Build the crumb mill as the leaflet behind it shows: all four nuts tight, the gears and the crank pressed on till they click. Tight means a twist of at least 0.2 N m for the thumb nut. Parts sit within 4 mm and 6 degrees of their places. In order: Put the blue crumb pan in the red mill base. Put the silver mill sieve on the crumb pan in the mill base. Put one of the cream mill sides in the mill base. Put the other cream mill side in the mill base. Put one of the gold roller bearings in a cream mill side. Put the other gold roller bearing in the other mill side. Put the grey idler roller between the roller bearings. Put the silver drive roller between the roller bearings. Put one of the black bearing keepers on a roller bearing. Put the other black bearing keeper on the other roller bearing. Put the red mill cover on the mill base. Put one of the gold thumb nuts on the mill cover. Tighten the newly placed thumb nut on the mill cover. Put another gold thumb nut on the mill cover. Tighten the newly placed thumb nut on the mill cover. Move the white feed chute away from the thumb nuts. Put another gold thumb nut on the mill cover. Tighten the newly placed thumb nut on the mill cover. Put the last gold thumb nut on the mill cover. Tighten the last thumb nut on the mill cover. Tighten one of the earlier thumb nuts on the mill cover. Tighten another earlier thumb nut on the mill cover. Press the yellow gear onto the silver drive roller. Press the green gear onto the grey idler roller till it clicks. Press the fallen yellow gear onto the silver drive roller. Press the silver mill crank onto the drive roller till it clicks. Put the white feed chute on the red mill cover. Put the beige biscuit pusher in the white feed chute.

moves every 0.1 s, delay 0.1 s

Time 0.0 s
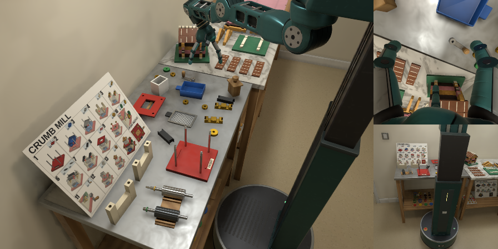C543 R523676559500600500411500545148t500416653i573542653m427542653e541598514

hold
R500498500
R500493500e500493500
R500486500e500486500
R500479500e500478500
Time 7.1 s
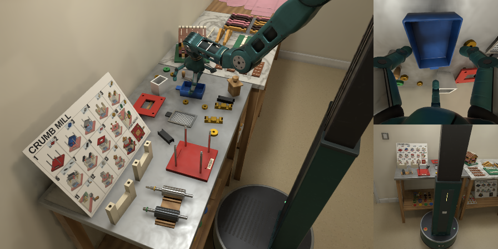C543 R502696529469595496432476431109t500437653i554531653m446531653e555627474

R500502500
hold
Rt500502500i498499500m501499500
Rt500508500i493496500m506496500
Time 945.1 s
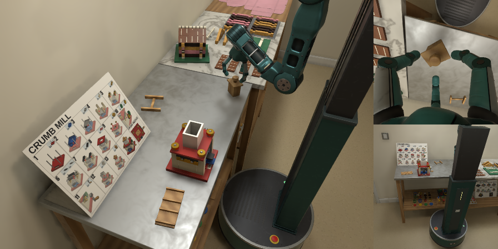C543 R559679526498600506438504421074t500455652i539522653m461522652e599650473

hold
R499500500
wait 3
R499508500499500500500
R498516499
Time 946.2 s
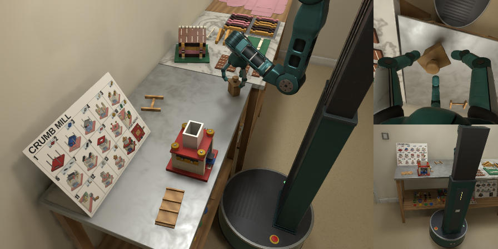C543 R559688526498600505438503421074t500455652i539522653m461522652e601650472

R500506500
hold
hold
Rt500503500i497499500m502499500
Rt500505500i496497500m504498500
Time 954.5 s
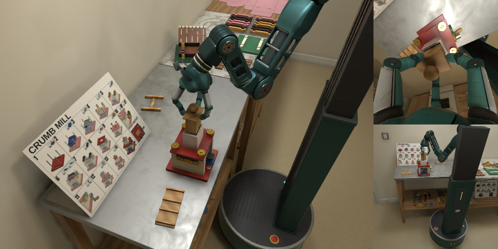C543 R509644421498600494598503519054t500464652i528516652m468518652e562638450

Rt499514496i492493497m514484494
Rt499514496i493493497m514484494
R500499500501500501500t499514496i493493497m513484494
R500500500501499501500t499514496i493493497m513484494
R500501500500499501500t499514496i493493497m513484494
R500502501t499514496i493493497m514484494
R500503501t499514496i493493497m514484494
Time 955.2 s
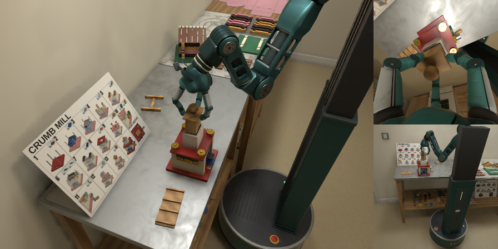C543 R509644421497600495598504520054t500464652i529516652m468518652e563639451

R500503500t499514496i493493497m513485494
R501503500t499514496i493493497m513485494
Rt499514496i493493497m513485494
Rt499514496i493493497m513485494
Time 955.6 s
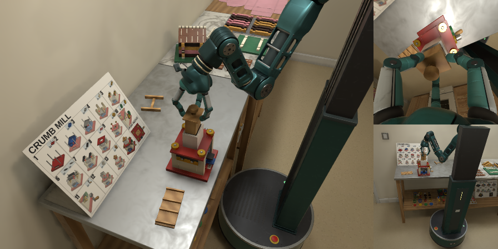C543 R509645421496600495598505520054t500464652i528516652m468518652e564639451

Rt499513496i493493498m514484494
Rt499513496i493493498m513484494
Rt499513496i493493497m513485494
Rt499513496i493493497m513485494
Rt499513496i493493497m513485494
Rt499513496i493493497m513485494
Rt499513496i493493497m513485494
Rt499513496i493493498m513485494
R500500501t499513496i493493498m513485494
Rt499513496i493493498m513485494
R500501500t499514496i493493497m514484494
R500501499t499514496i493493497m514485494
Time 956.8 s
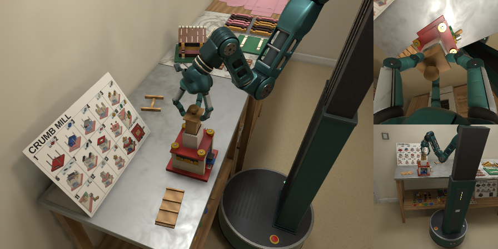C543 R509645421496600495598505520054t500464652i529516652m468518652e564639451

Rt499513496i493493497m513485494
R499501499t499513496i493493497m513485494
Rt499513496i493493497m513485494
R498501499t499513496i493493497m513485494
R498501500t499513496i493493497m513485494
R499501501t499513496i493493497m513485494
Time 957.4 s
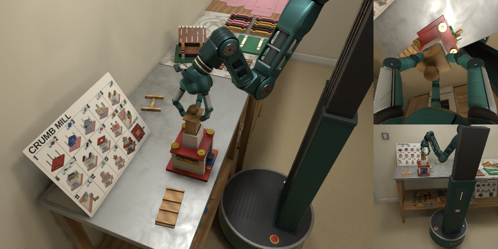C543 R509645421496600495598505520054t500464652i529516652m468518652e563639451

R500501502t499513496i493493497m513485494
R501501502t499513496i493493498m513485494
R501501501t499514496i493493498m513485494
Rt499514496i493493498m513485494
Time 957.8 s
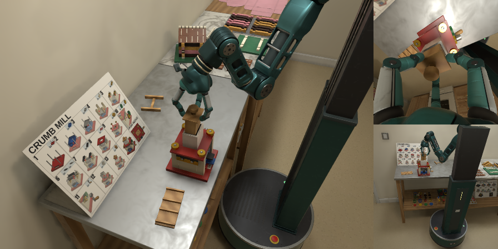C543 R509645422496600495598505520054t500464652i529516652m468518652e564639451

R500501499t499513496i493493497m513485494
R500502499t499513496i493493497m513485494
Rt499513496i493493497m513485494
Rt499513496i493493497m513485494
Ri493493498m513485494
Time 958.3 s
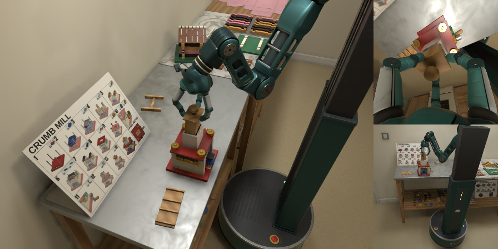C543 R509646421496600495598505520054t500464652i529517652m468518652e564639451

Rt499513497i493493498m513485494
Ri493493497m513485494
Ri493493497m513485494
Rt499514496i493493497m514485494
Rt499514496i493493498m514485494
Rt499513496i493493498m513485494
Rt499513496i493493497m513485494
R500501501t499513496i493493497m513485494
R501500502t499513496i493493497m513485494
R501500501i493493498m514485494
R501501499i494493498m514484494
Ri494493498m514485494
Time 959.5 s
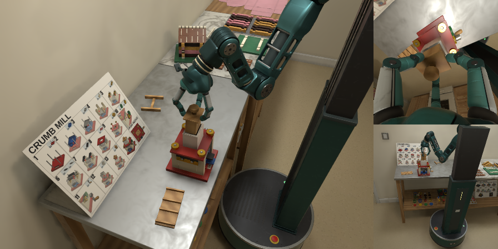C543 R509645422496600495598505520054t500464652i529516652m468518652e564640451

R501501498t499513497i493492498m513485494
R500501498t499513497i493492498m513485494
R498501498t499513497i493492498m514485494
Rt499515496i493492497m514484494
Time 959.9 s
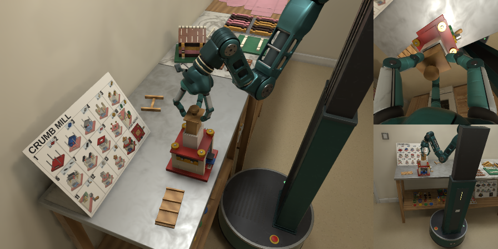C543 R509646421497600495598504520054t500464652i529516652m468518652e564640451

R498499500i493492497m514484494
R498499501t499514496i493492497m514485494
Rt499513496i493492497m513485494
R499499501t499514496i493492497m513485494
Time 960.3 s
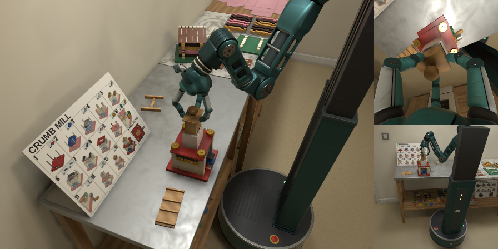C543 R508646421497600495598504520054t500464652i529516652m468518652e563639451

R500499502t499514496i493492497m514485494
Rt499514496i494492497m514485494
R501500502t499514496i494492497m513485494
R502500502t499514496i494492497m513485494
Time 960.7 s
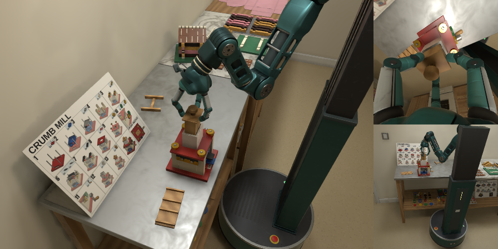C543 R508646422497600495598504520054t500464652i529516652m468518652e564639451

R502500501t499514496i493492497m513485494
R501500499t499514496i494492497m514485494
R500500498t499514496i494492497m514485494
Rt499514496i494492497m514485494
